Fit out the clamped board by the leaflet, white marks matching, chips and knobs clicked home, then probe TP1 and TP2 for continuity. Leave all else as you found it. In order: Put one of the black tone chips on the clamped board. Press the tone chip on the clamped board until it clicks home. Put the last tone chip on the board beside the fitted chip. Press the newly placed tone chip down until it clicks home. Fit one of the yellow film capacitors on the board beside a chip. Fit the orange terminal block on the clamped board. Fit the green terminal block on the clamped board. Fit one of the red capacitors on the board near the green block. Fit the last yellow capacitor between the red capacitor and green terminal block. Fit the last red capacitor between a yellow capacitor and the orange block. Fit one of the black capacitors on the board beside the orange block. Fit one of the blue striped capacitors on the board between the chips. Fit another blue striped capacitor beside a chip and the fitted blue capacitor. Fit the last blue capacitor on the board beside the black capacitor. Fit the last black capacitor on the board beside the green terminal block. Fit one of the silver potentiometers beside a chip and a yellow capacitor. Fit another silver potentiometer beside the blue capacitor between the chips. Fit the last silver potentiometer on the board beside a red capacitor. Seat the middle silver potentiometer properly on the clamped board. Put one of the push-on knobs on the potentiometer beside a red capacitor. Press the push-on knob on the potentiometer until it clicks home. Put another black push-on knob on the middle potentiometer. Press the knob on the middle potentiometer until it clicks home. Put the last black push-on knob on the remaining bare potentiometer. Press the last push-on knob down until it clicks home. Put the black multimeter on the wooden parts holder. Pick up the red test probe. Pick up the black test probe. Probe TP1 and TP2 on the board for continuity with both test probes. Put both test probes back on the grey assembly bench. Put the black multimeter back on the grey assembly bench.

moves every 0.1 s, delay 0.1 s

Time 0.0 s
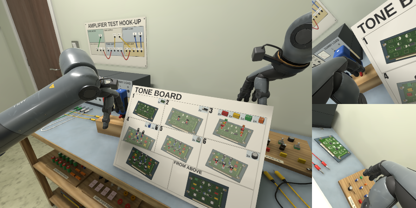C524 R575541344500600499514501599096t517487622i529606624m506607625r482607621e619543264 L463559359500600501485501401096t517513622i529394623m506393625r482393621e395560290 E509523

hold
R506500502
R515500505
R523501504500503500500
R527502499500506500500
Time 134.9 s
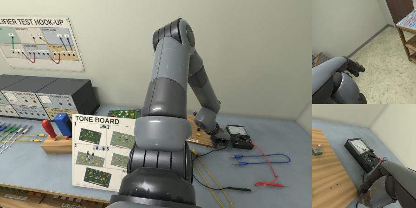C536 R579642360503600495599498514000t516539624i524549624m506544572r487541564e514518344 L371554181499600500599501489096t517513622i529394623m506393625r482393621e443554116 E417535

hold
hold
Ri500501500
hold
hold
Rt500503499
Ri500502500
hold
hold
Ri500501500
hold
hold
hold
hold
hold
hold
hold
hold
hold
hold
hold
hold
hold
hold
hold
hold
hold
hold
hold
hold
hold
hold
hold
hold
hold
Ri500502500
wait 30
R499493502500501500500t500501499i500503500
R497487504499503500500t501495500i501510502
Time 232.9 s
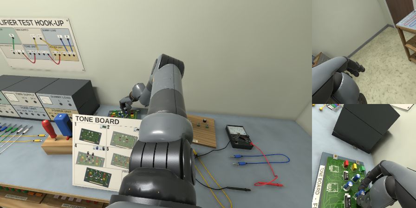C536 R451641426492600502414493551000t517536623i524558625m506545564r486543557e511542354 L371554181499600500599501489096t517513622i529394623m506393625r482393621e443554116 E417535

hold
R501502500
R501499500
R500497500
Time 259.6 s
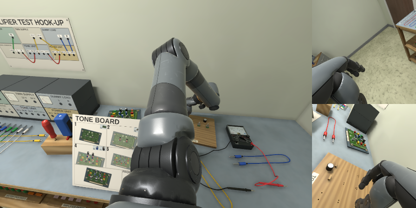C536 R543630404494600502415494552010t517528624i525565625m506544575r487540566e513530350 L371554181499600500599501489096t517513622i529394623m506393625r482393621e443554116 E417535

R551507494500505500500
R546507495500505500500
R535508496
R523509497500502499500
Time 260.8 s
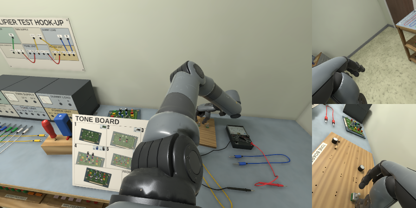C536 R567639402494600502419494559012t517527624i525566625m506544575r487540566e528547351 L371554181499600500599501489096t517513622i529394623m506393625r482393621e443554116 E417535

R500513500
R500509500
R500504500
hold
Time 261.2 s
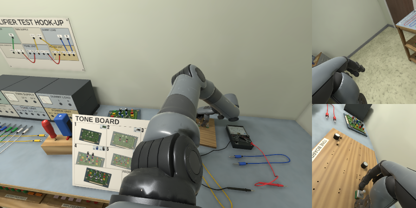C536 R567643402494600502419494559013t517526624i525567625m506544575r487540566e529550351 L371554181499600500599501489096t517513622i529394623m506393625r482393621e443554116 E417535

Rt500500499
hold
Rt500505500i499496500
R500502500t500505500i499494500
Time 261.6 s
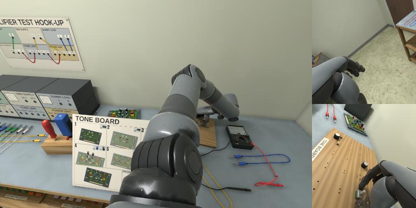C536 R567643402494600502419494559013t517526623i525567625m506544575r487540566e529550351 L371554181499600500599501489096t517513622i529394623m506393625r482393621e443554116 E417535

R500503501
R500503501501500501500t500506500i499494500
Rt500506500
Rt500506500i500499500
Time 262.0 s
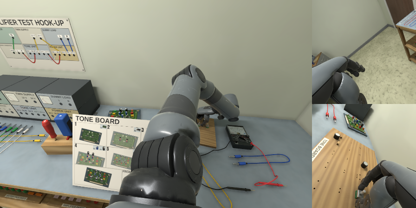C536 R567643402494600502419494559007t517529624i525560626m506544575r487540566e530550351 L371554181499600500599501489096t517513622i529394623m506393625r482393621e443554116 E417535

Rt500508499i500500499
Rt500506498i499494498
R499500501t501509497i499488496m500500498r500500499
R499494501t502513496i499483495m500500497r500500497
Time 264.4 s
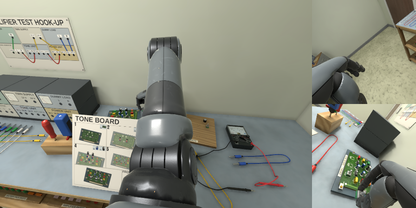C536 R477628419493600498403494522003t516532624i524558625m506545564r486542557e509527349 L371554181499600500599501489096t517513622i529394623m506393625r482393621e443554116 E417535

R445502495
R448504493
R455510487501502500500
R465515483501503500500
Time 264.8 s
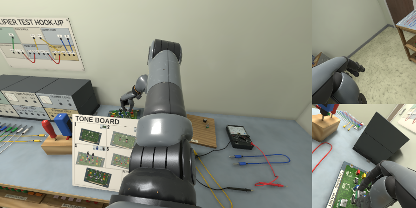C536 R454630416493600498403493521003t516532624i524558625m506545564r486542557e508530350 L371554181499600500599501489096t517513622i529394623m506393625r482393621e443554116 E417535

R480520487
R494521495
R500514500500500501500
hold
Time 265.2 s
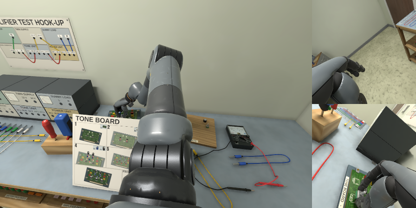C536 R447638411493600498403494524003t516532624i524558625m506545564r486542557e509534352 L371554181499600500599501489096t517513622i529394623m506393625r482393621e443554116 E417535

R500500500
hold
hold
hold
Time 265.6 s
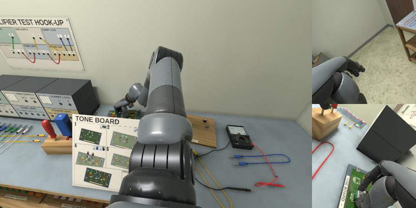C536 R446638412492600499403493524003t516532624i524558625m506545564r486542557e510536352 L371554181499600500599501489096t517513622i529394623m506393625r482393621e443554116 E417535

R502500498500501500500
R504500496
R503501496501501500500
R502502497
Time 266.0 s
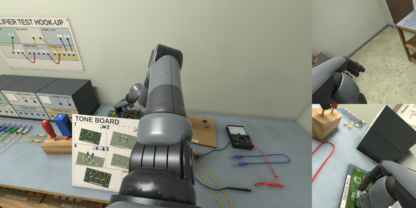C536 R447638410492600499403493525003t516532624i524558625m506545564r486542557e509534351 L371554181499600500599501489096t517513622i529394623m506393625r482393621e443554115 E417535

R501503499
R500503500
R500504500
R500504500
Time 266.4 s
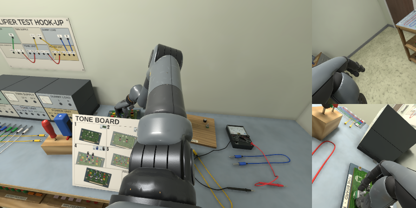C536 R447640410492600500404493525003t516532624i524558625m506545564r486542557e509534351 L371554181499600500599501489096t517513622i529394623m506393625r482393621e443554116 E417535

R500503500
hold
hold
Rt503511497i499489496
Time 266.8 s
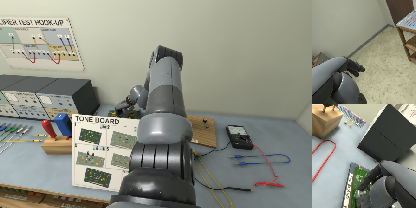C536 R448641410492600500403493525003t516532624i524558625m506545564r486542557e510535352 L371554181499600500599501489096t517513622i529394623m506393625r482393621e443554116 E417535

Rt501504499i500496499
Rt500499500i500501500
Rt500499500i500501500
Rt500498500i500502500
Rt500498500i500502500
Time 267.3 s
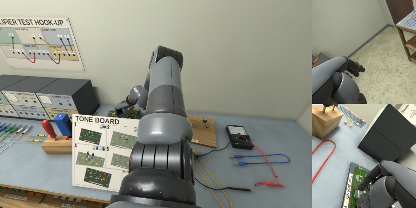C536 R448641410492600500403493525006t516530624i525560626m506545564r486542557e510535352 L371554181499600500599501489096t517513622i529394623m506393625r482393621e443554116 E417535

Rt501495500i501506500m500500502r500499502
Rt501497500m500499505r500499505
Rt500499500i500503500m500500506r500498506
Rt500501499m500500506r500499506
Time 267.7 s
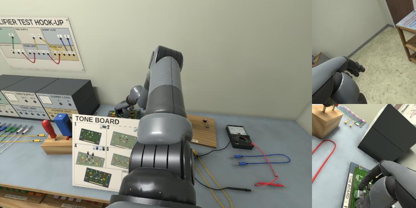C536 R448641410492600500403493525012t517526624i525565626m506544566r487542559e510535352 L371554181499600500599501489096t517513622i529394623m506393625r482393621e443554116 E417535

Rm500500506r500499505
Rr500500504
R500499500i500500499m500500503
R500494500
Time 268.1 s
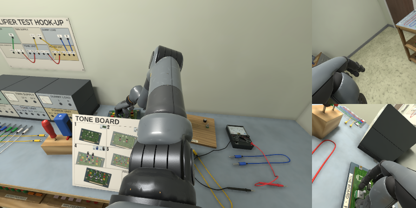C536 R448641410492600500403493525011t517527623i525565626m506544573r487540565e510535352 L371554181499600500599501489096t517513622i529394623m506393625r482393621e443554116 E417535

R501488500m500500501
R504479499
R510474499500501500500
R526479497500502500500
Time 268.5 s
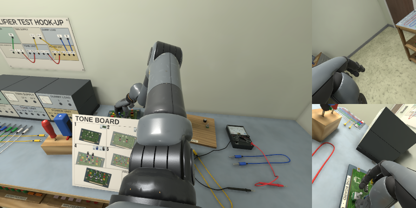C536 R448636410492600500404493525011t517527623i525565625m506544575r487540567e508530350 L371554181499600500599501489096t517513622i529394623m506393625r482393621e443554115 E417535

R543487495500503500500
R552492494500504500500
R555495494499505500500
R555497495499505499500
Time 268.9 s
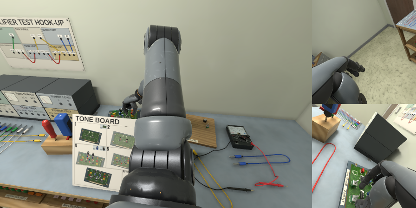C536 R464629409492600501405492529011t517527623i525565625m506544575r487540567e506519345 L371554181499600500599501489096t517513622i529394623m506393625r482393621e443554116 E417535

R554497495499504499500e496494496
R554497494499504499500
R554498494500504500500
R553499495500504500500
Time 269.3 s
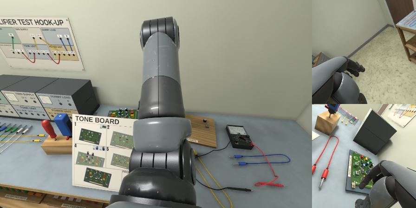C536 R488627407493600500407493536011t517527623i525565625m506544575r487540567e505516343 L371554181499600500599501489096t517513622i529394623m506393625r482393621e443554116 E417535

R554500494499504499500
R554501494499504499500
R554502495500504500500
R553502495500504500500
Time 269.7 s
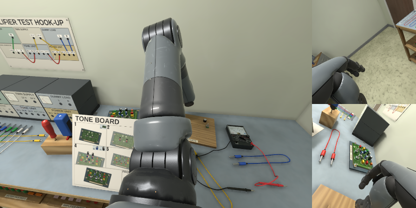C536 R511627405493600501409493542011t517527623i525565625m506544575r487540567e507518344 L371554181499600500599501489096t517513622i529394623m506393625r482393621e443554116 E417535

R553503494499505499500
R554503495499505499500
R554504495500504500500
R554505495500504500500
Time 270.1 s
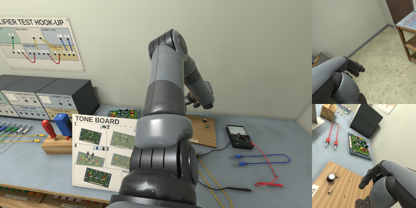C536 R535628403493600501412494548011t517527623i525565625m506544575r487540567e512526348 L371554181499600500599501489096t517513622i529394623m506393625r482393621e443554116 E417535

R553506494500504500500
R552507494500505499500
R552507495500505499500
R550507495500504500500
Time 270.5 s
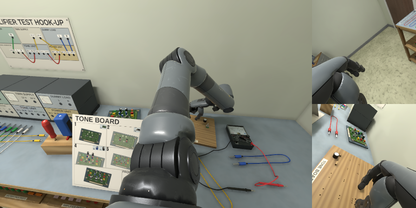C536 R558631401493600501416494554011t517527623i525565625m506544575r487540567e520539351 L371554181499600500599501489096t517513622i529394623m506393625r482393621e443554116 E417535

R547508495500504500500
R535510497
R523509498501502499500
R510506499
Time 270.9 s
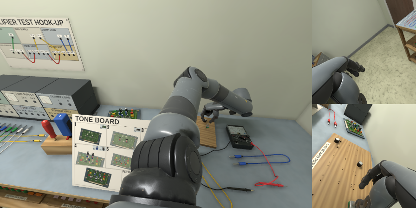C536 R577634399493600501419494558011t517527623i525565625m506544575r487540567e532553350 L371554181499600500599501489096t517513622i529394623m506393625r482393621e443554116 E417535

hold
hold
R500499500
R500501500t500499500i500502500
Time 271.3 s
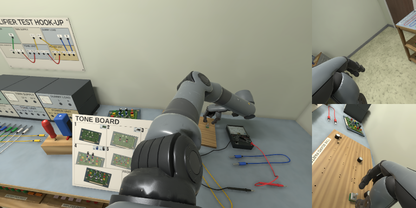C536 R580636399494600502419494559011t517527623i525565625m506544575r487540567e534555349 L371554181499600500599501489096t517513622i529394623m506393625r482393621e443554116 E417535

R498506500
R496511500
R497514500
R499515501
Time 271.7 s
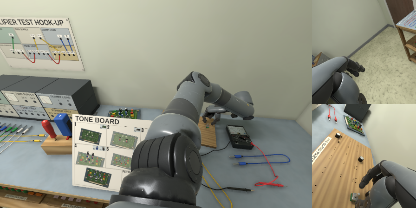C536 R579638399494600502419494559013t516526623i525567625m506544575r487540567e534555349 L371554181499600500599501489096t517513622i529394623m506393625r482393621e443554116 E417535

R500512500
R500508500
hold
hold
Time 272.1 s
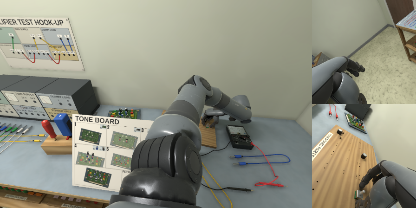C536 R579643399494600502419494559013t516526623i525567625m506544575r487540567e535558349 L371554181499600500599501489096t517513622i529394623m506393625r482393621e443554116 E417535

Rt500499501
R500501500
Rt501502500i500498500
R501502499t500505500i499496500
hold
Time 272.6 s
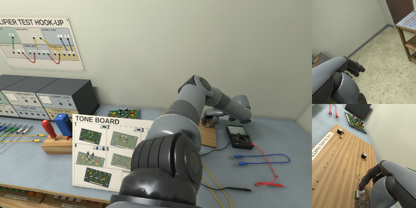C536 R579643399494600502419494559013t516526624i525567625m506544575r487540567e535558349 L371554181499600500599501489096t517513622i529394623m506393625r482393621e443554116 E417535

Ri499496500
Rt501505500i500496500
Rt501505500i500496500
Rt500506500i500500501
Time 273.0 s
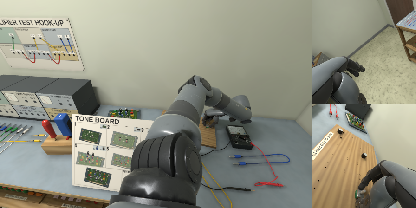C536 R579643399494600502419494559007t516529624i525562625m506544575r487540567e536558349 L371554181499600500599501489096t517513622i529394623m506393625r482393621e443554116 E417535

Rt500506500i500501500
Rt501504499i500496499
Rt501508497i499490497m500500498r500500498
Rt502512496i499485495m500500497r500500497
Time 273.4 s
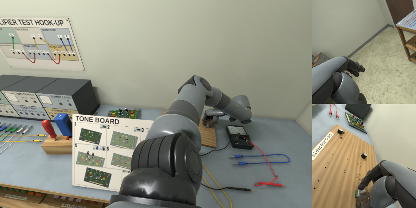C536 R579643399494600502419494559004t516533624i525562625m506544575r487540567e535558349 L371554181499600500599501489096t517513622i529394623m506393625r482393621e443554116 E417535

Rt502514495
Ri499487495m500500497r500500497
Rm500500497r500500497
R500502501m500500497
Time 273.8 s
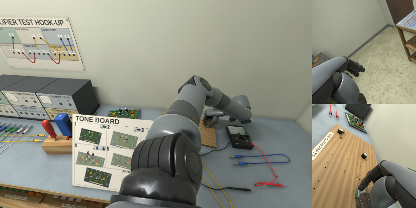C536 R579643399494600502419494559002t516533623i525559625m506544572r487540563e536558349 L371554181499600500599501489096t517513622i529394623m506393625r482393621e443554116 E417535

R500501501m500500497r500500497
R500498501
R500493501m500500497r500501497
R500484500
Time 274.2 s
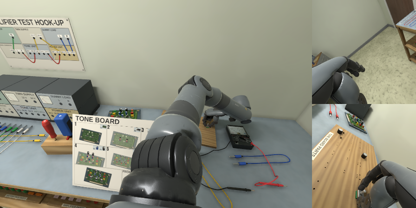C536 R579643399494600502419494559002t515533623i525559625m506544568r487541560e535558349 L371554181499600500599501489096t517513622i529394623m506393625r482393621e443554116 E417535

R497477500m500500497r500501498
R483478501
R467484502
R454491504t504513496m500501499r500501499
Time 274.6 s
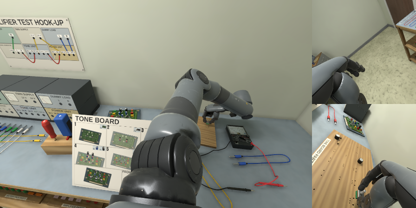C536 R576635399494600503419494559002t515533623i525559625m506544565r487542557e531551350 L371554181499600500599501489096t517513622i529394623m506393625r482393621e442554116 E417535

R449497505499499500500
R447499505499498500500
R448499505500497500500
R448498505500496501500
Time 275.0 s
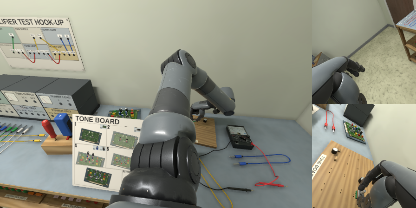C536 R555633401494600502419494558003t516533623i525559625m506545564r486543557e519537351 L371554181499600500599501489096t517513622i529394623m506393625r482393621e443554116 E417535

R448499505499495501500
R448499505500495500500
R447499505500496500500
R448499505500496500500
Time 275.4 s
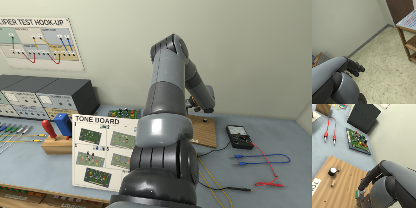C536 R532633403494600502415494552003t516533623i525559625m506545564r486543557e511526348 L371554181499600500599501489096t517513622i529394623m506393625r482393621e443554116 E417535

R448499505500496500500
R448499505500496500500
R447499506500496500500
R447499506500496501500
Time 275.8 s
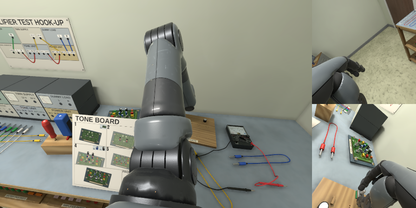C536 R509632405494600501412494547003t516533623i525559625m506545564r486543557e507520345 L371554181499600500599501489096t517513622i529394623m506393625r482393621e443554116 E417535

R447498505500496501500
R448499505500496500500
R448499506500496500500
R448499506500496500500
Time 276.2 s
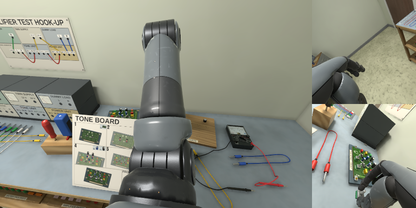C536 R486632406494600500409494542003t516533623i525559625m506545564r486543557e506517344 L371554181499600500599501489096t517513622i529394623m506393625r482393621e443554116 E417535

R447499505500495501500
R447499505500495501500
R448499505501496500500
R447499505501496500500t505513497i499487495
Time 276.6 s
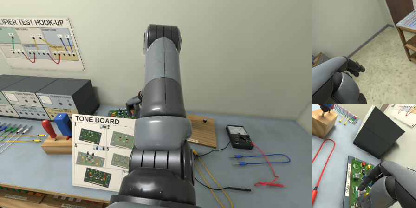C536 R463632408494600499407494535003t516533623i525559625m506545564r486543557e506520345 L371554181499600500599501489096t517513622i529394623m506393625r482393621e443554116 E417535

R448500505500496501500
R453503505500497501500
R459507504500497501500
R475513503
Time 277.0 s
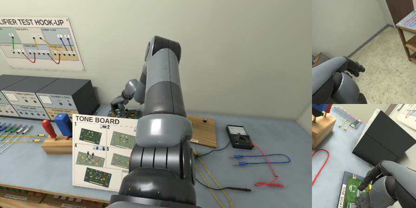C536 R441632410494600498405495530003t517533624i525559625m506545564r486543557e507530350 L371554181499600500599501489096t517513622i529394623m506393625r482393621e443554116 E417535

R491519502501500500500
R498515500
hold
R500501500
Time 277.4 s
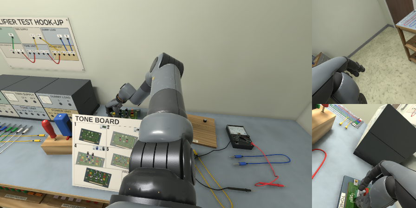C536 R434638410494600499404495528003t517533624i525559625m506545564r486543557e511542353 L371554181499600500599501489096t517513622i529394623m506393625r482393621e443554115 E417535

hold
hold
R501500498500497500500
R501500496500495499500t502514496
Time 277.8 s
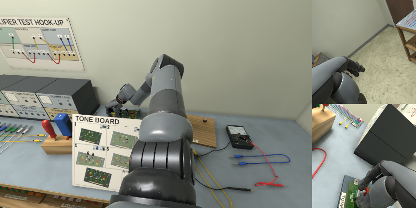C536 R434638411494600499404494528003t517533624i525559625m506545564r486543557e511542353 L371554181499600500599501489096t517513622i529394623m506393625r482393621e443554116 E417535

R501500496500496498500
R500501498
R499502499
R500503499
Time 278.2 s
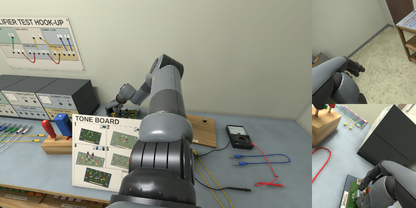C536 R435639410496600499403496523003t516533624i525559625m506545564r486543557e511543353 L371554181499600500599501489096t517513622i529394623m506393625r482393621e443554116 E417535

R501504500
R501504500
R500503500
hold
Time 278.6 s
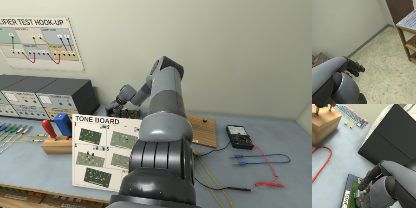C536 R435640409496600499403496523003t516533624i525559625m506545564r486543557e511544354 L371554181499600500599501489096t517513622i529394623m506393625r482393621e443554116 E417535

hold
hold
R500499502500502501500
R499498504500504501500
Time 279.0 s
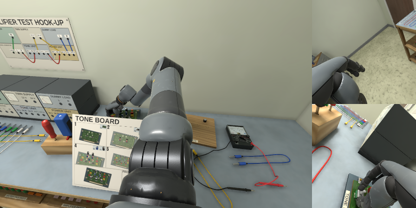C536 R435641409496600499403496524003t516533624i525559625m506545564r486543557e511544354 L371554181499600500599501489096t517513622i529394623m506393625r482393621e443554116 E417535

R499499503500503500500
R500501502500502500500
R500502501
R500503500
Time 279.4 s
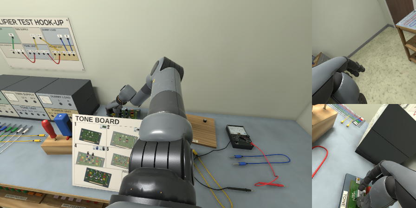C536 R435641411495600499404496528003t516533624i525559625m506545564r486543557e511545354 L371554181499600500599501489096t517513622i529394623m506393625r482393621e443554116 E417535

R500504500
R500505500
hold
hold
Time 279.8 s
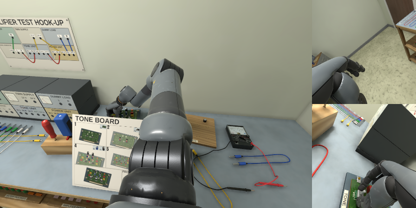C536 R434642411495600499404495528003t516533624i525559625m506545564r486543557e511546354 L371554181499600500599501489096t517513622i529394623m506393625r482393621e443554116 E417535

R500503500
R500504500
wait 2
Rt503510497i499490496
Rt501503499i500497499
